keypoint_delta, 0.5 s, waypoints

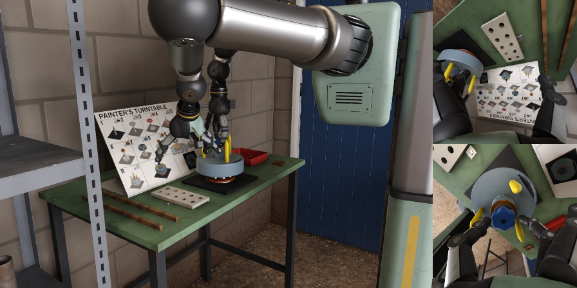R 8 263 1167, 1 100 0, -30 0 95, 49, tips 0 -34 145, 23 102 129, 0 32 146, -23 100 132. L -100 257 944, -16 85 51, -92 5 -38, 124, tips 0 72 145, 23 -102 129, 0 -70 146, -23 -102 129. Base. Camera 425, 0 24 97, 100 1 0

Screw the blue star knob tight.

R500503500496501511504501489t500502500i500500500m500491500r500503497 L500500500t500499499i500500500m500500500r500500500 B500500500
